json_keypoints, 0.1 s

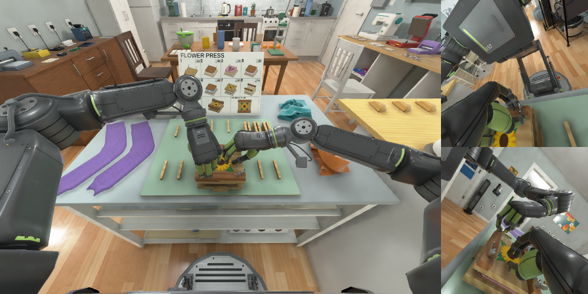R 407 -37 879, 1 50 -86, 2 86 50, 11, tips 15 34 124, 24 61 125, 6 60 125, -10 41 66, -21 40 59. L 360 54 893, 1 1 -100, 92 39 1, 17, tips 22 -30 125, 23 -63 125, 6 -61 126, -10 -41 66, -22 -39 59. Base. Head 0 46. Camera 103 -1 1257, 70 0 -72, 0 -100 0
{"right": {"points": [405.6, -97.2, 983.2, 406.9, -50.6, 871.5, 407.5, -23.3, 887.3], "thumb": [15.0, 33.9, 123.9], "index": [23.6, 60.5, 125.5], "middle": [6.4, 60.3, 125.4], "ring": [-10.0, 40.6, 66.3], "little": [-21.0, 39.5, 59.4]}, "left": {"points": [359.0, 53.6, 1012.7, 376.7, 61.5, 892.8, 342.8, 47.0, 892.5], "thumb": [21.7, -30.1, 124.9], "index": [22.9, -63.0, 125.5], "middle": [6.0, -60.9, 125.7], "ring": [-9.9, -40.6, 65.6], "little": [-21.6, -39.3, 59.1]}, "base": [0.0, 0.0, 0.000], "head": [-0.001, 0.801]}

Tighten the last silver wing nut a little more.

{"right": {"points": [405.6, -97.4, 981.2, 406.7, -54.2, 867.6, 407.5, -20.7, 886.9], "thumb": [14.1, 26.4, 125.8], "index": [23.6, 59.7, 125.4], "middle": [6.4, 60.5, 125.5], "ring": [-10.0, 40.6, 66.5], "little": [-21.1, 39.6, 59.0]}, "left": {"points": [359.0, 53.7, 1012.8, 370.0, 58.5, 892.9, 349.3, 50.3, 892.7], "thumb": [4.7, -40.1, 120.9], "index": [23.9, -56.1, 124.5], "middle": [6.0, -61.0, 125.7], "ring": [-9.9, -40.7, 65.7], "little": [-21.1, -39.4, 58.3]}, "base": [-0.1, -0.1, 0.000], "head": [0.000, 0.801]}
